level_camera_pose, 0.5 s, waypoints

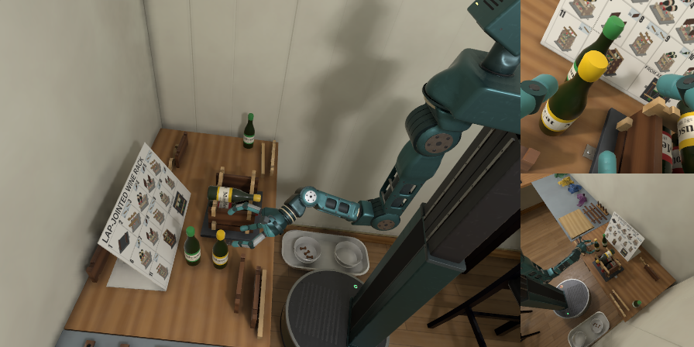R 11 846 589, -90 43 4, 2 -4 100, 96, tips 0 -56 152, 49 28 152, -48 28 152. Base. Camera 1026, 7 71 70, 100 -10 0
R503711397410543504502496600096t500500500i500500500m500500500 B500500500

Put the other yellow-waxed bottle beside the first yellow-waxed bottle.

R506729392402521506506501600096
